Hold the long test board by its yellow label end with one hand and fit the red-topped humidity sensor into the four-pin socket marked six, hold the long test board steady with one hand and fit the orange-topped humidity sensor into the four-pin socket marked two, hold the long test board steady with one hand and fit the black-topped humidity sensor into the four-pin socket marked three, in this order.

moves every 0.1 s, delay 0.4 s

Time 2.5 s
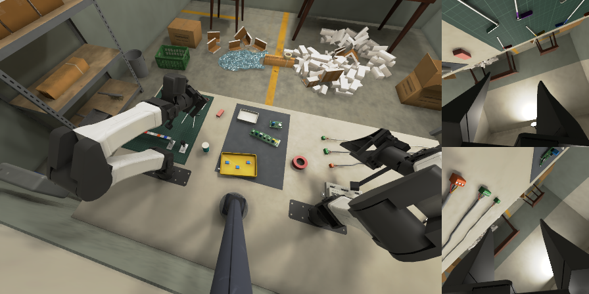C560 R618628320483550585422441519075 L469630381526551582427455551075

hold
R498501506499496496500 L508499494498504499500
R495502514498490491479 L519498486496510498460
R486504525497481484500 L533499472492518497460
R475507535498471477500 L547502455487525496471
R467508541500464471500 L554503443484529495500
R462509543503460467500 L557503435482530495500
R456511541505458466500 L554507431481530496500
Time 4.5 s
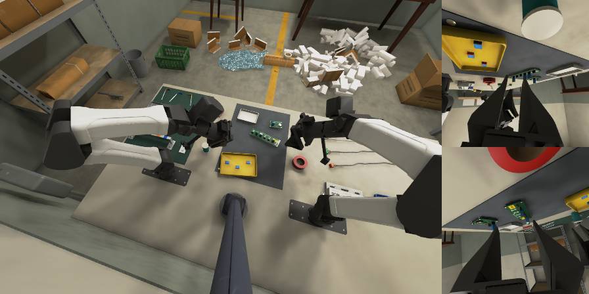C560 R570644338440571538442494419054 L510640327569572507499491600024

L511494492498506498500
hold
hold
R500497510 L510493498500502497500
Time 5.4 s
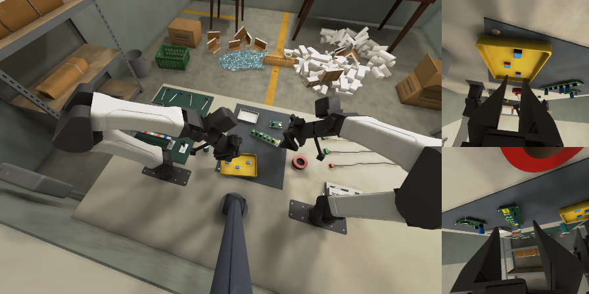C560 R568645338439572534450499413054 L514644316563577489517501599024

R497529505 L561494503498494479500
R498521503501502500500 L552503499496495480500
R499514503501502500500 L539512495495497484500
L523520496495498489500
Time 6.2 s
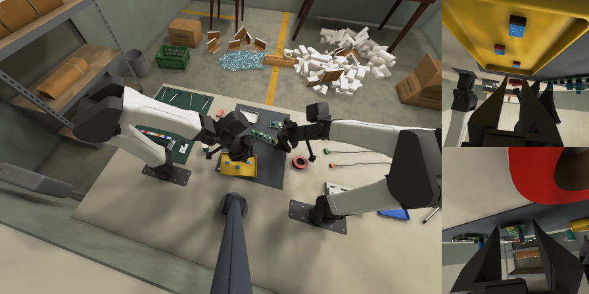C560 R565655341439571535449499414054 L532647317575565491511502599024

R500508501500500499460 L499508499498500500476
R500508501500500499460
R500508500500500499460
R500507499499500499490
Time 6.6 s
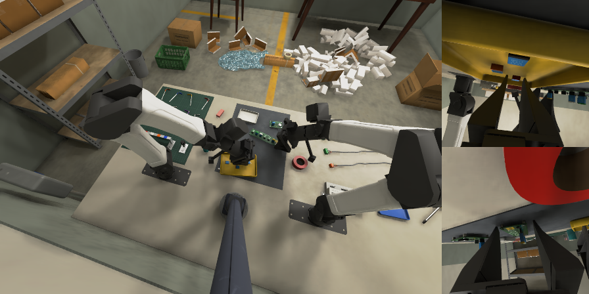C560 R565655342439571535448498414054 L532652316576564490510504599024

R500508499499500499490
R500508499499500499490
hold
hold
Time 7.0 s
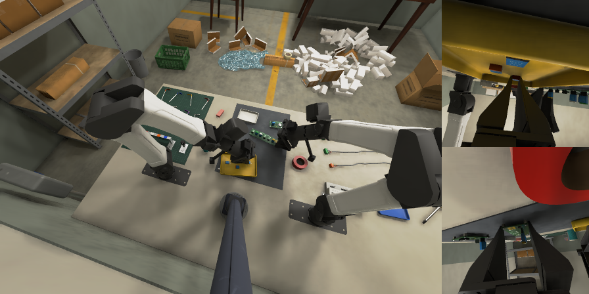C560 R565655342439571536449499414039 L533652316577563490510504599011

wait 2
R500503502499493500500 L496497503508502505500
R500500504499487501500 L495487507518505508500
R501500505499480502500 L491483511529510515500
R501500505499475502500 L487480518539515522500
R502499505499474502500 L487474524545520525500
R502499505499475502500 L485473529549524528500
R501500505 L485475533549526530500
R500500505499486501500 L487478534547528532500
R500502501 L490482535545529533500
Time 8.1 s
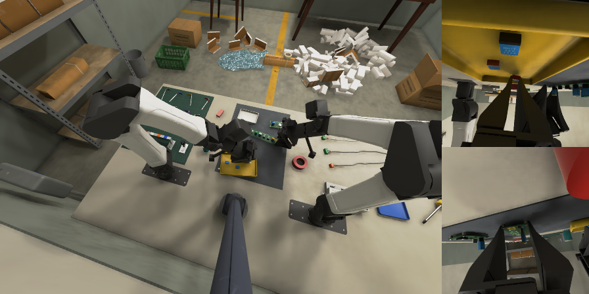C560 R566655345435571528459499409039 L533649317571570496518488598011

R500503498498495501500 L494483535542530533500
R501503497 L497483535540531532500
L501483534538531532500
L503485534537532532500
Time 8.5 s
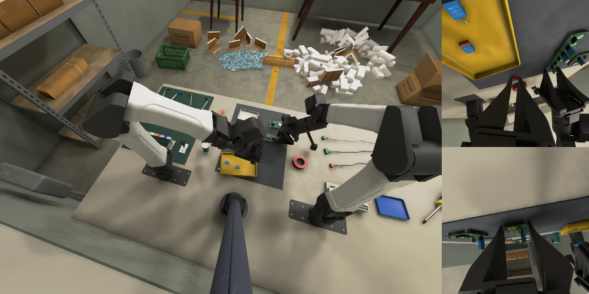C560 R567655347432571518474499403039 L533641323559580512540458582011

L505487533536533533500
L505489534535532534500
L505492534533531534500
R501503497497500500500 L507494529532531534500
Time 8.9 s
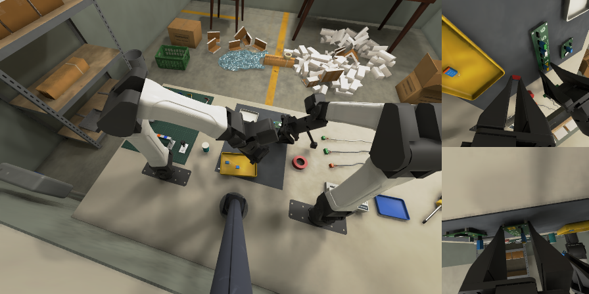C560 R567655347431571516477500403039 L534637331543586527567449554011

L509496524530531534500
L509499518527530532500
L509502513523527530500
L510506508519522523500
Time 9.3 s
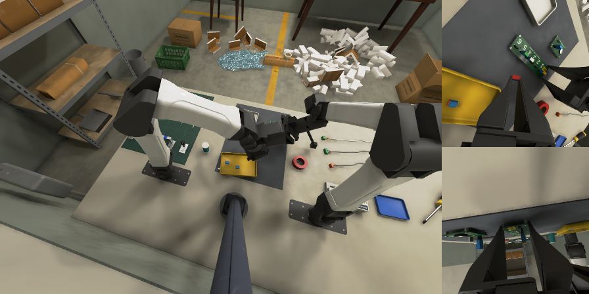C560 R567655347431571516477500403039 L535635338530586541588459522011

L511511505514518517500
L510516510510511512500
L508520517507505508500
L505522518
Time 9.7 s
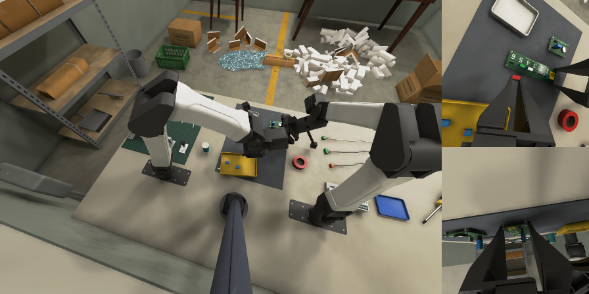C560 R567655347431571516477500403039 L536636343519583553598481494011

L502521516
L498518514503499503500
L496515509
L497512506
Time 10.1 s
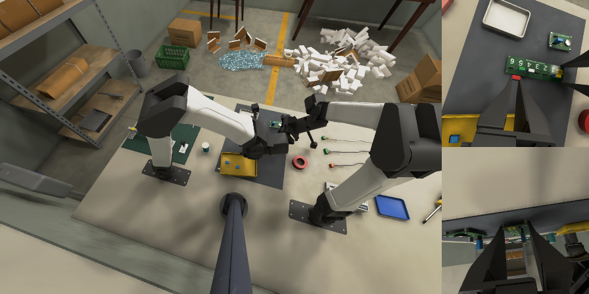C560 R567655347431571516477500403039 L539639345516580558598493482011

hold
hold
hold
L497502507502501501500
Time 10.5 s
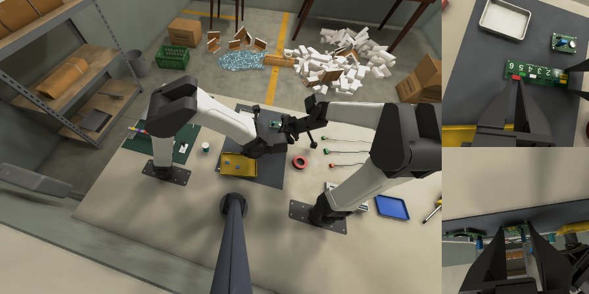C560 R567655347431571516477500403039 L539643348514580558598495483011

L497498508503502499500
L497498510503504499500
L497497511504504499500
L497495510
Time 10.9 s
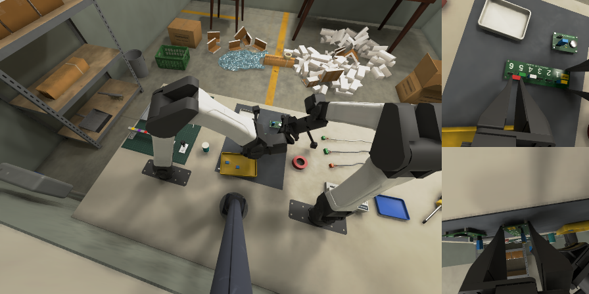C560 R567655347431571516477500403039 L539643348515580559598494483011

L499493508
L499493507
L499493505502501498500
hold
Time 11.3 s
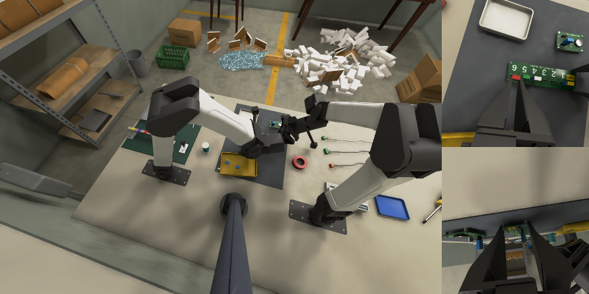C560 R567655347431571516477500403039 L538645349515579559598497480011

hold
L497503505501499499500
L496512505500499500500
L496515505
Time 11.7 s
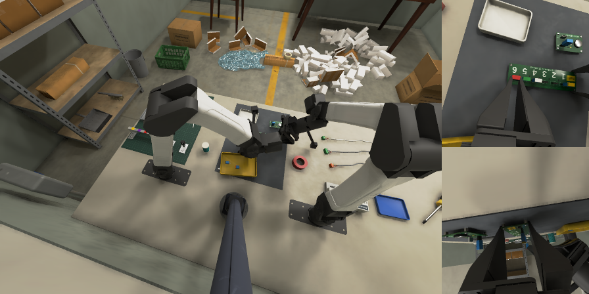C560 R567655347431571516477500403039 L538645350516579559598496479011

L496516504
L497516503499499501500
L498515502
L497514501
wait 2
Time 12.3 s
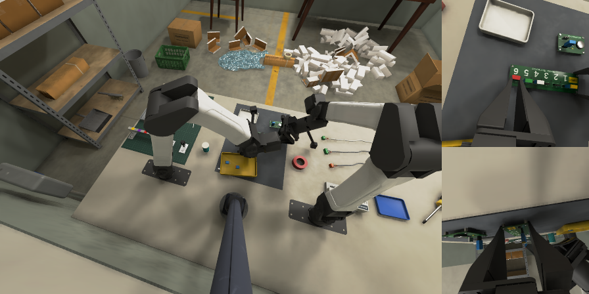C560 R567655347431571516477500403039 L537647351516579559598495479011

hold
hold
L499495499500500500500
L502481497501500498500
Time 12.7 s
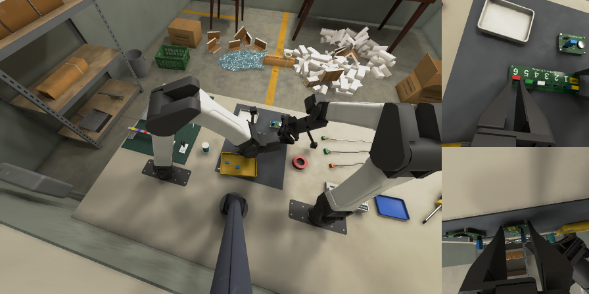C560 R567655347431571516477500403039 L537648351517579559598495479011

L504474494502500497500
L505471493
L504479497502500499500
L502491500502500500500
L499503502500500501500
L497510502498500502500
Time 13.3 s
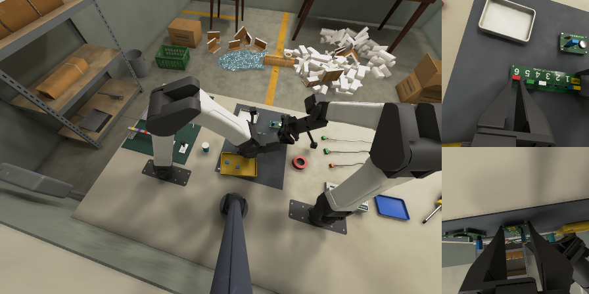C560 R567655347431571516477499403039 L537647350516579559598495479011

L497512501
L497513500
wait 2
L497512501498500503500
L497511501
hold
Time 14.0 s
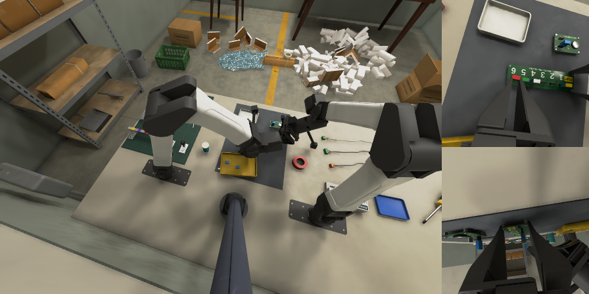C560 R567655347431571516477499403039 L538645350517579559598494479011

hold
L496511502499500502500
L496513503499499502500
L495515503
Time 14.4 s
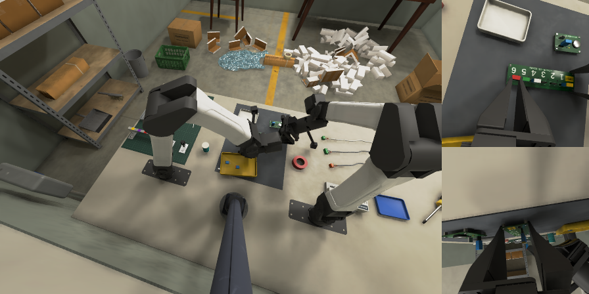C560 R567655347431571516477499403039 L538645350517579559598495479011

L495516503
L495517503
L496516502
L496514502
L496513501
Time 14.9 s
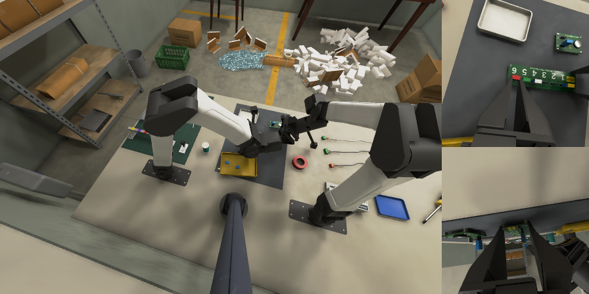C560 R567655347431571516477499403039 L538646350517579559598495479011

L496512501
hold
hold
hold
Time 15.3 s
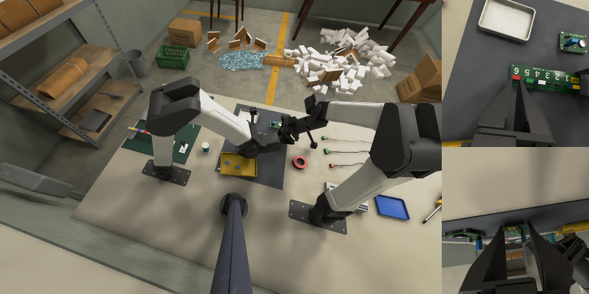C560 R567655347431571516477499403039 L537648350516579559598495480011

L499495501500500500500
L501482500500500499500
L502475497501500498500
L504470494502500498500
L509468494502500496500
L512471495502500494500
L507488499502500497500
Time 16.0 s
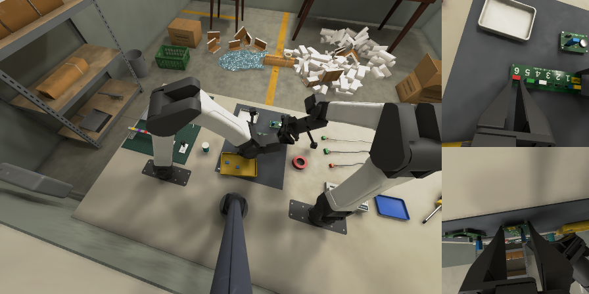C560 R567655347431571516477499403039 L537648350516579559598495480011

L498505504502499502500
L494514505500499504500
L493518504498500504500
L493519503
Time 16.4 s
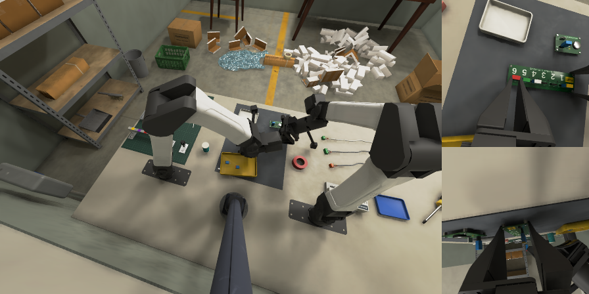C560 R567655347431571515477499403039 L539643349518579559598493479011

L493519503
hold
hold
hold
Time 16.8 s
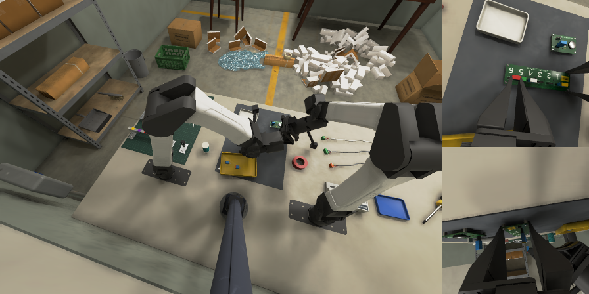C560 R567655347431571515477499403039 L539644349517579559598494479011

hold
L497513502499500502500
L496515503499499502500
L496517503
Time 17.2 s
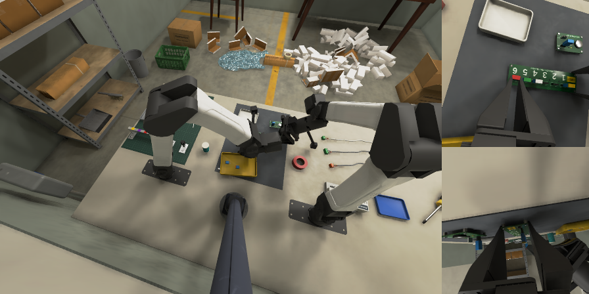C560 R567655347431571515477499403039 L538646350517579559598495479011

L496517503
L496516502
L496515501
hold
hold
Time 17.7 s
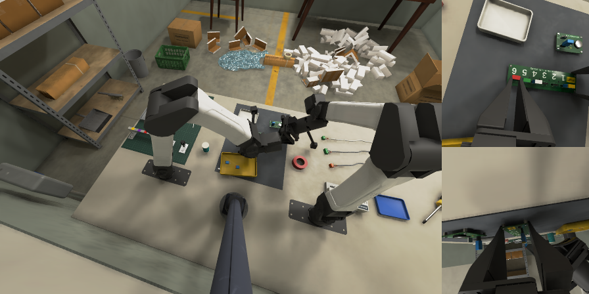C560 R567655347431571515477499403039 L538647350516579559598495480011

L504507497500500500500
L511503494500501498500
L513502492
L512504493499501498500
L506509494499501500500
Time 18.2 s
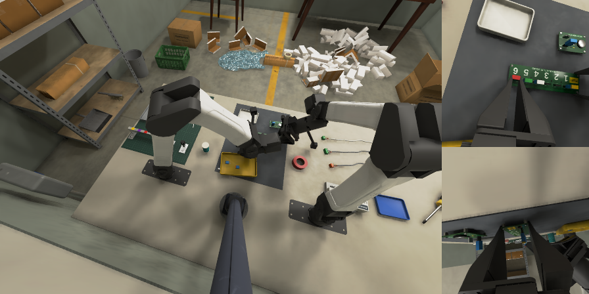C560 R567655347431571516477499403039 L538647350516579559598495480011

L499513495499501502500
L493514500499499503500
L489514504499498504500
hold
L489514504
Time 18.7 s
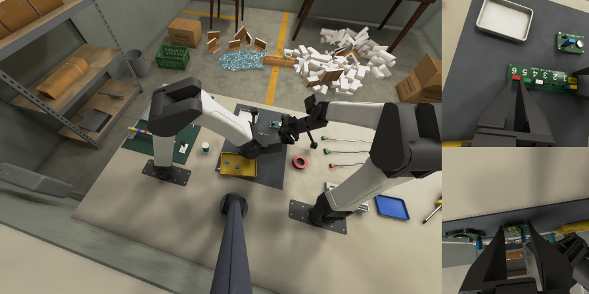C560 R567655347431571516477499403039 L539648349517578560598495479011

hold
hold
L496496500500499501500
L501482498501500498500
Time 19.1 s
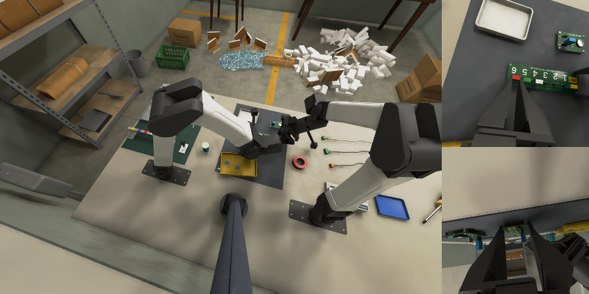C560 R567655347431571516477499403039 L538648350517578560598495480011

L503474497
L503471496
L500480500501499499500
L497493504501499501500
L496503505
L495508505
L495509504501499503500
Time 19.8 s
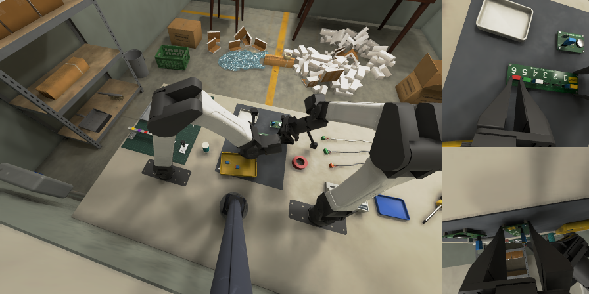C560 R567655347431570515477499403039 L538646350517578560598495479011

L494509504
L494509504
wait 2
L494512503500499502500
L494515503
L495516502499499502500
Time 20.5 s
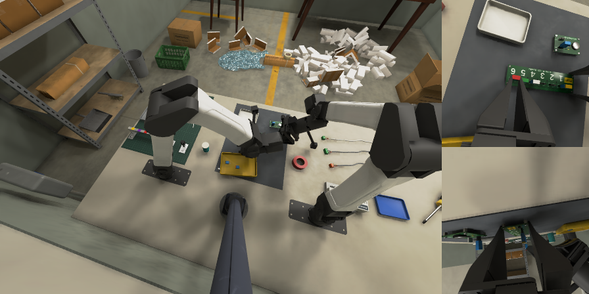C560 R567655347431570515477499403039 L538645350516578560598495480011

L495517502
L496516502
L497515502
L496515502
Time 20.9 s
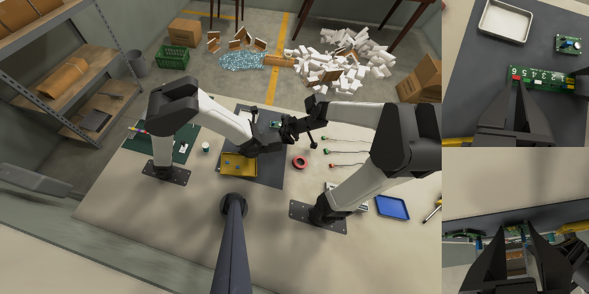C560 R567655347431570515477499403039 L538646350516578560598495480011

hold
L495514501
hold
hold
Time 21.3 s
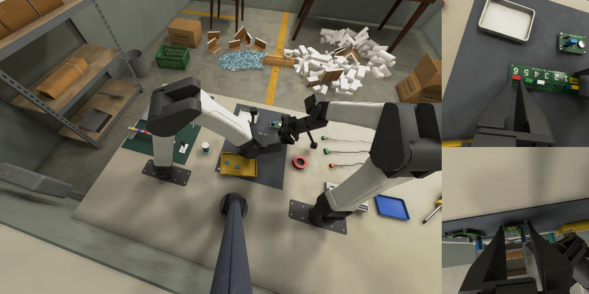C560 R567655347431571515477499403039 L538647350516578560598495480011

L498505500498500499500
L500498499497500496500
L501496499
hold
L501497499497500496500
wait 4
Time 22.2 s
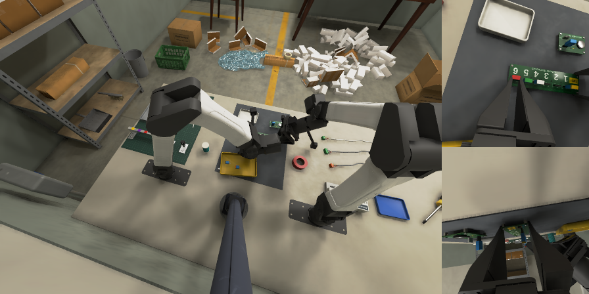C560 R567655347431571515477499403039 L538647350517578560598494480011

L500497499498500497500
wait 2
L498504500498500499500
L497510501499500501500
L496513501499500502500
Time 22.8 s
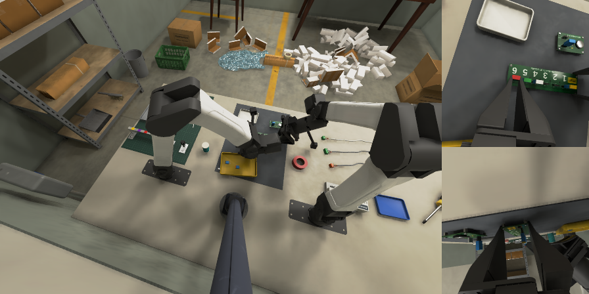C560 R567655347431571515477499403039 L538647350518579559598493480011

L496514501499500503500
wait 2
L496504501499500501500
L497496501499500499500
L496493501
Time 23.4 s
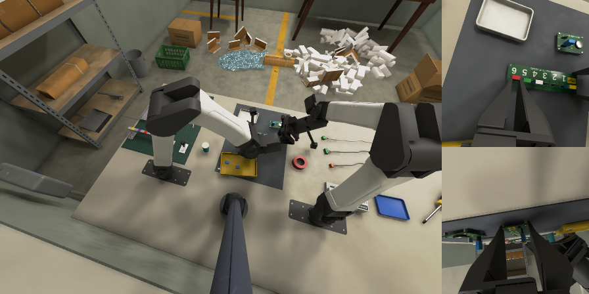C560 R567655347431571515477499403039 L538648350518579559598492480011

L494493500
hold
L494494500500500499500
L494497500
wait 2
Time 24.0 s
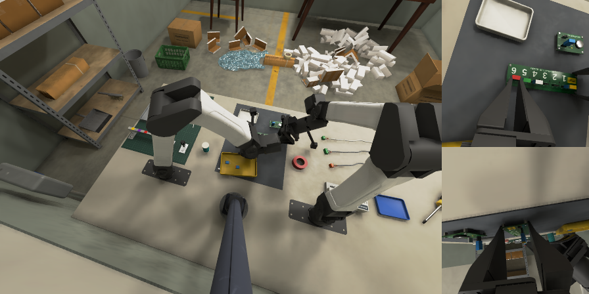C560 R567655347431571515477499403039 L538647350518579559598492480011

L495500501
L495501501499500501500
L495503501
L495504501
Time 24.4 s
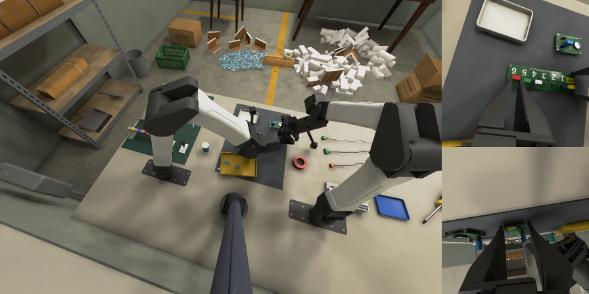C560 R567655347431571515477499403039 L538647350519578559598492480011

L497504501499500501500
L498505501
L499506501499500502500
L498508501
L498509501499500503500
L498511501
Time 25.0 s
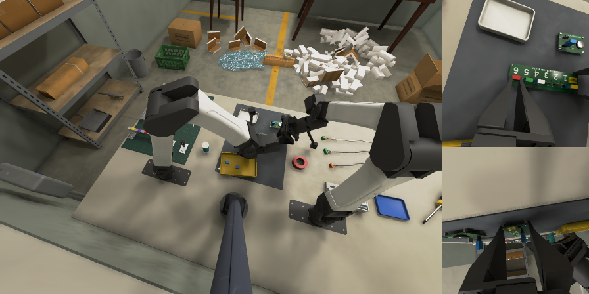C560 R567655347431571515477499403039 L537647350518579559598492480011

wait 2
L498510501499500503500
hold
L498507500
L500498501499500499500
L503488502500500495500
L506486502500500494500
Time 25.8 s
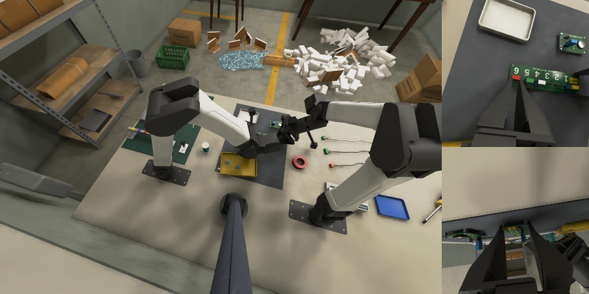C560 R567655347431571515477499403039 L537648350517579559598493481011

L508485502500500492500
L509485502
hold
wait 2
L504496501498500497500
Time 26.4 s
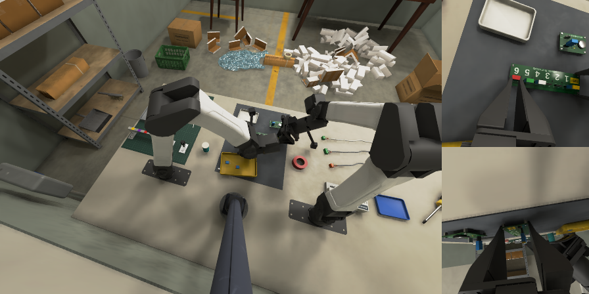C560 R567655347431571515477499403039 L537647350518578559598492481011

L502501500498501499500
L501504499497501500500
L501506499497500501500
L500507500498500502500
L499507501499500502500
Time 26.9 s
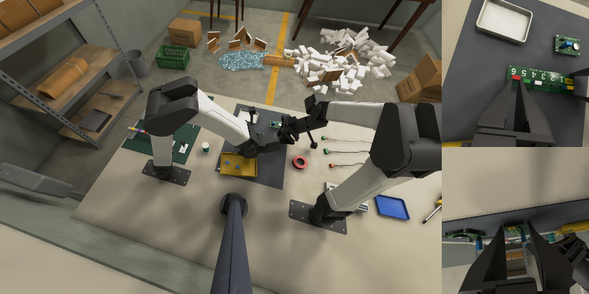C560 R567655347431571515477499403039 L538646350520578559598490481011

L499509501500500503500
L498510501
hold
hold
hold
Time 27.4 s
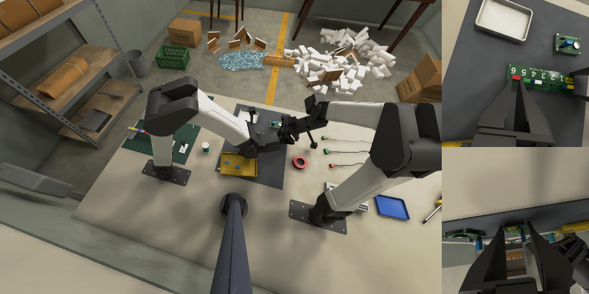C560 R567655347431571515477499403039 L538647350520579559598490480011

L500492500501499501500
L501479499502499500500
L502479497503499503500
L502482497503499505500
L501488500
L498498503503499504500
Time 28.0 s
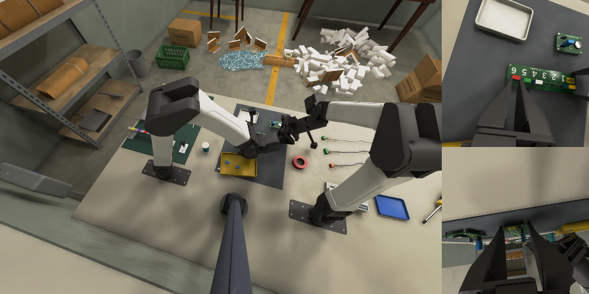C560 R567655347431571515477499403039 L538647350520579559598490480011

L495507503501499504500
L495513502499499503500
L495514501498500503500
L495515500498500504500
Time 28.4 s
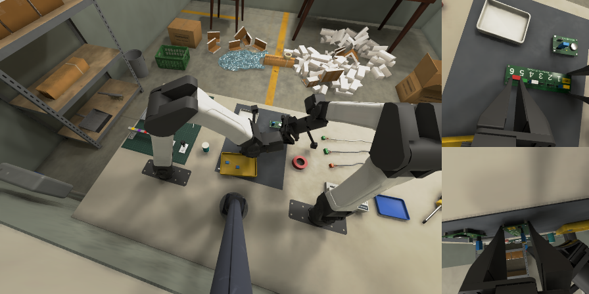C560 R567655347431571515477499403039 L539644349518578559598493480011

hold
hold
hold
L496512500
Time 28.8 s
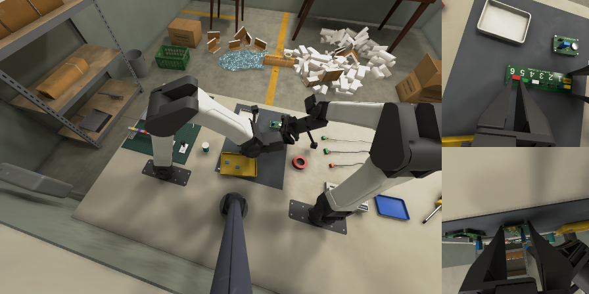C560 R567655347431571515477499403039 L539645350517579560598494481011

hold
L495513502499499502500
L495515503
L495516504
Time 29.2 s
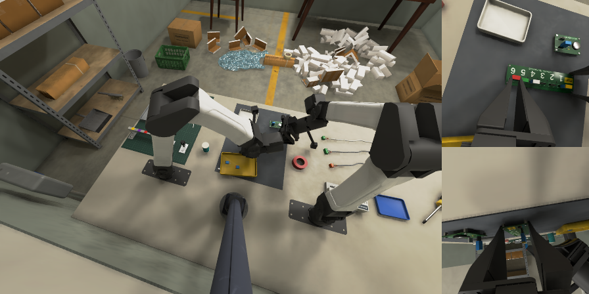C560 R567655347431571515477499403039 L539645350516579559598494481011

L495517504
L496517503
L497516502
L497515501
L496514501
hold
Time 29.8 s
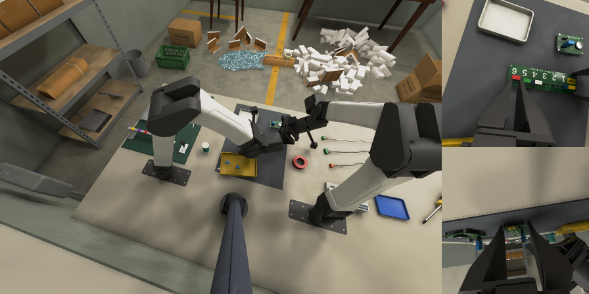C560 R567655347431571515477499403039 L538647350515579559598495481011

hold
L490526493496502507500
L483539485492504512500
L475553478487505517500
